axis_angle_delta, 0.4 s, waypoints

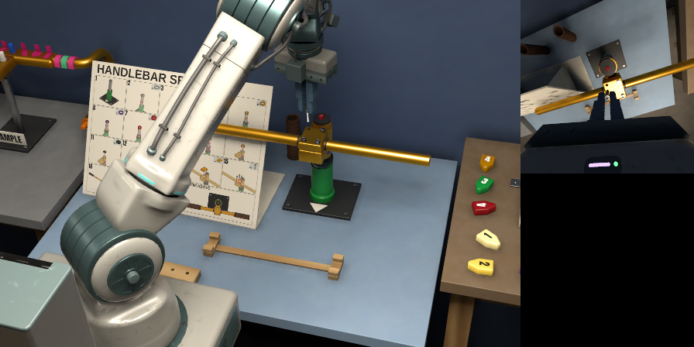R 610 -118 1048, 0 -1 -100, -25 -97 1, 9. Base. Camera -553 -461 1860, 73 28 -63, 31 -95 -6

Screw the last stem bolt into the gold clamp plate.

position: 0.6 -0.2 -2.1; rotation: 0.72 0.01 0.69 0.7; gripper: 0.0
base: 0.0 0.0 0.0
